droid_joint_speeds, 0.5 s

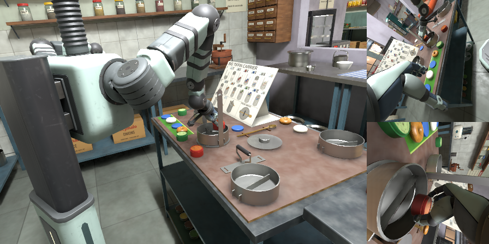R joints 122 7 20 118 20 45 -54, 528 -161 862, 42 -45 -79, 73 68 0, 32, tips 12 8 104, 12 68 105, 6 37 53, -8 36 47. L joints 147 69 29 107 44 -35 -113, 439 309 977, 1 -1 -100, -38 93 -1, 81, tips 13 10 103, 18 -89 104, 3 -89 105, -11 -90 102. Torso joints 720. Base. Camera -303 -647 1268, 72 59 -37, 60 -79 -9

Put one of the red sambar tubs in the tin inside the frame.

[-0.22, -0.04, -0.06, -0.13, -0.10, 0.10, -0.05, 0.79, -0.003, -0.002, 0.001, 0.000, 0.000, 0.000, 0.000, 0.000, 0.000, 0.000, 0.000, 0.000, 0.00, 0.00, 0.00, 0.00, 0.00, 0.00, 0.00, 0.00, 0.000, 0.000, 0.000, 0.000, 0.000, 0.000, 0.000, 0.000, 0.000, 0.000, 0.000, 0.000, 0.000, 0.000, 0.000, 0.000]
